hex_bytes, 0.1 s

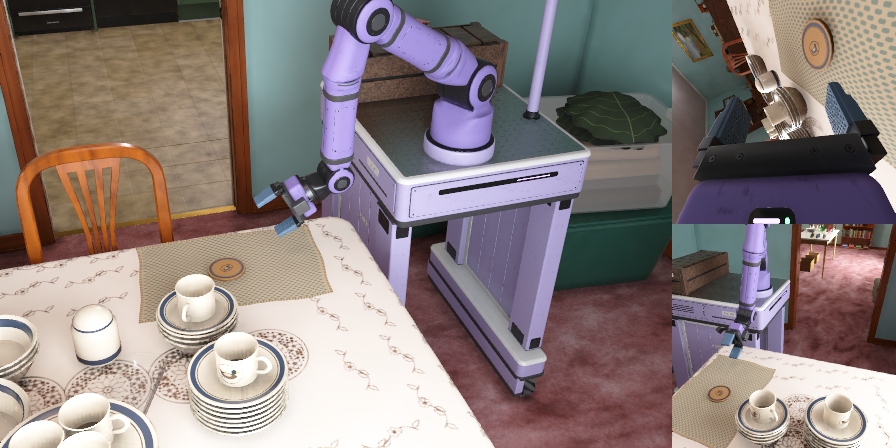R -139 991 1556, -84 47 -29, 45 88 14, 94. Camera 1133, 1 55 84, 100 -2 0

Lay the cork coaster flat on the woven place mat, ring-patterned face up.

done
